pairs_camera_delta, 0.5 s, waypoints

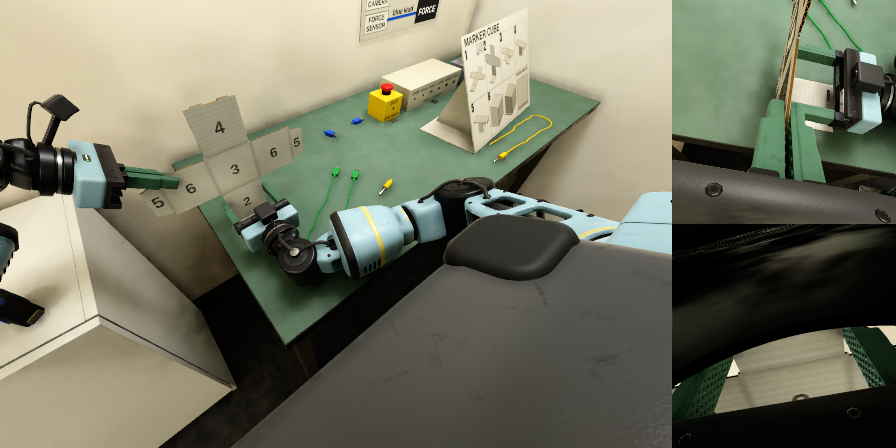R -194 -57 574, -63 -61 48, -78 49 -39, 84. L -290 -75 457, 64 -3 77, 62 61 -49, 2. Base. Camera 1232, 0 -63 -77

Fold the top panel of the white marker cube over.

R: position x=+0 y=+1 z=+1 rotation rx=+0.1 ry=+0.1 rz=+0.0 grip=+14 | L: position x=+1 y=+2 z=+5 rotation rx=-0.3 ry=-0.4 rz=+0.1 grip=-2 | base forward=+0 left=+0 turn_left=+0.0
